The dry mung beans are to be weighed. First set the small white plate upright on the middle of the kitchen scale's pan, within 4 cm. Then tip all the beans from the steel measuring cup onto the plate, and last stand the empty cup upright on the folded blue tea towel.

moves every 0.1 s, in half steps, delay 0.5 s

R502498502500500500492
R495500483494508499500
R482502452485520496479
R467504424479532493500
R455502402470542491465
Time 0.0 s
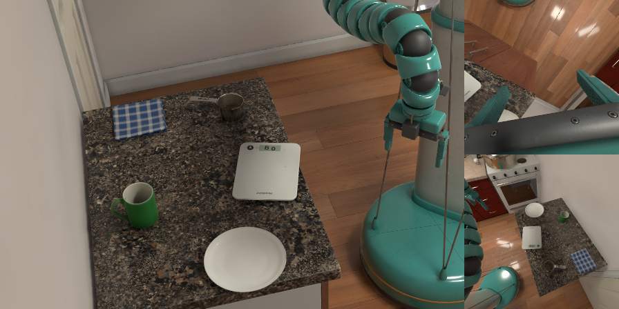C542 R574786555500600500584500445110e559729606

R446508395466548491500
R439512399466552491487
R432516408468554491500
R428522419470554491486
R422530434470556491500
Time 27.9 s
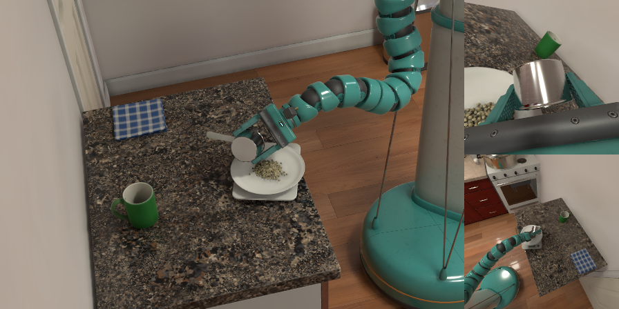C542 R474817606416531456451423540078e572824655

R424502565555478513500e405470573
R420508570555478513500e414468569
R417508573555478513500e420464566
R415508575555478513500e425460563
R413508577555480513500e434458556
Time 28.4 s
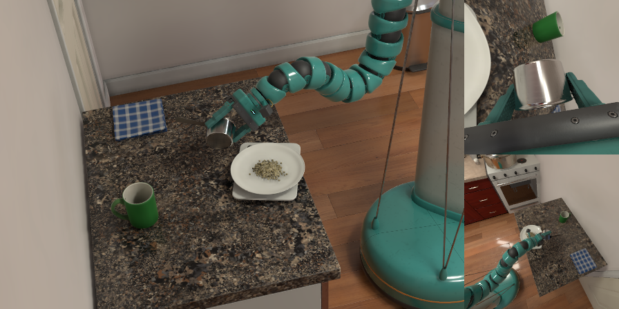C542 R455817620420544459458410486078e543822671

R413506577555480513500
R412510580555478513500
R412506578555478515500
R412506578555478515500
R411506576555478513500
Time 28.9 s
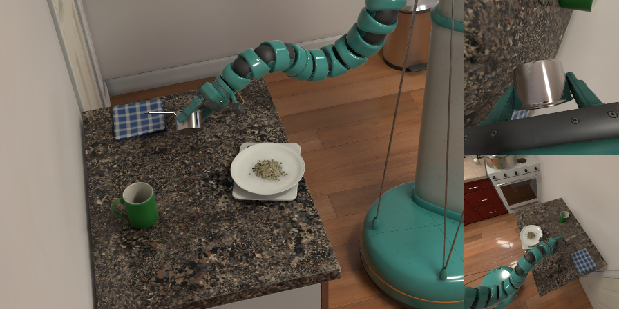C542 R432820638422554468476427436078e520813689

R413506573553478514500
R433524558542484511500
R455536536530490509500
R480544513517494505500
R498540500
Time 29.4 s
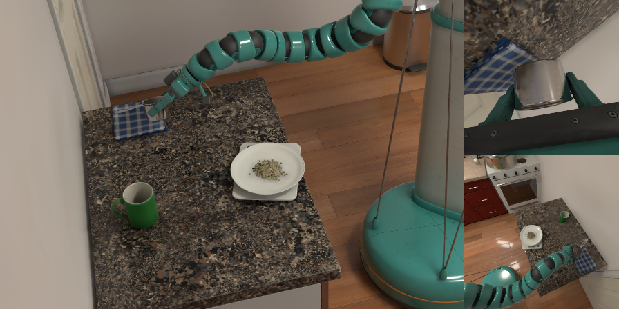C542 R408823660421558480499467406078e506802697

R505530493
R505524495
R503514495
hold
R504500497
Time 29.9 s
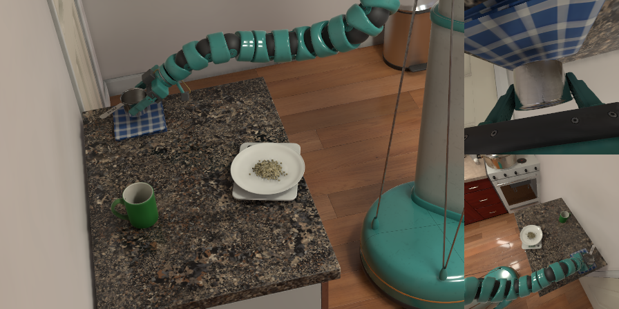C542 R391830674418556489513500401078e498800693

hold
R502498500500500500500
hold
hold
hold
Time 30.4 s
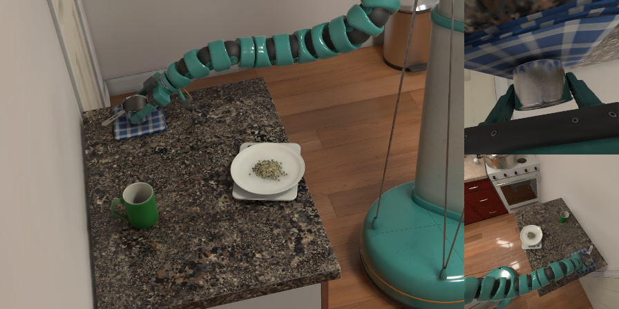C542 R391835673418556489514500401078e499802692

hold
hold
hold
hold
R502496502500500500526
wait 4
R504498499
hold
R516488501
R537474504500500500505
R554466507
R560458508
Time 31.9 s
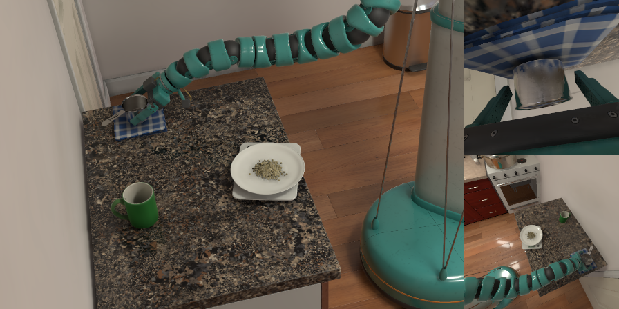C542 R391834673418556489514500401104e499802692

R564454508
R564448510
R566436509
R569424511
R560428510
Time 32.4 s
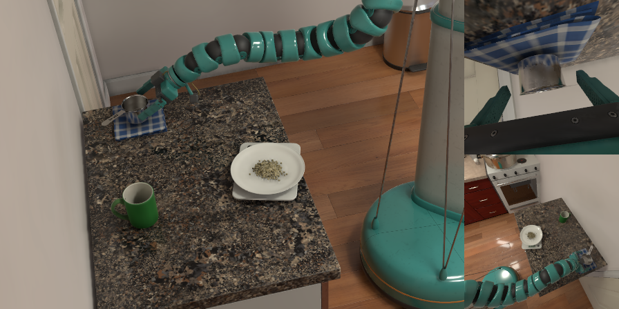C542 R399829674418556489513501401109e503803698

R546444507
R527466506
R512482500
hold
hold
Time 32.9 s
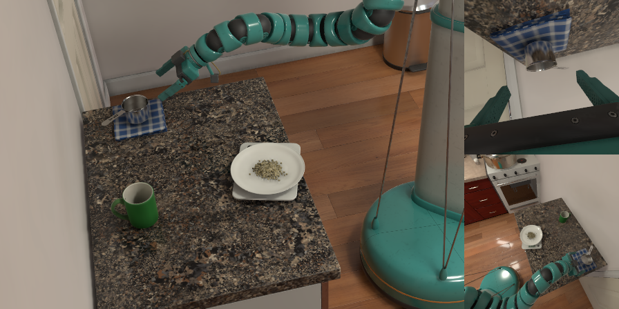C542 R416813676418556489513501401109e511798712

hold
hold
R505496503
hold
hold
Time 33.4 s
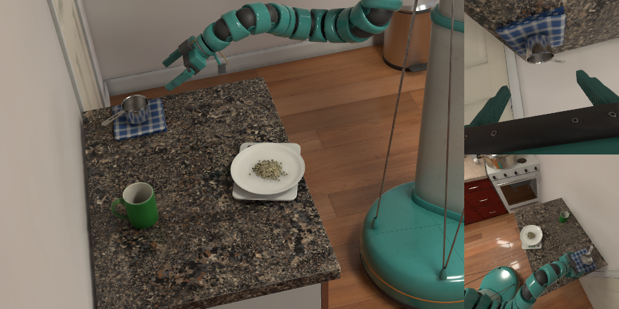C542 R421808677418556489514500401109e513794716

hold
hold
hold
hold
hold
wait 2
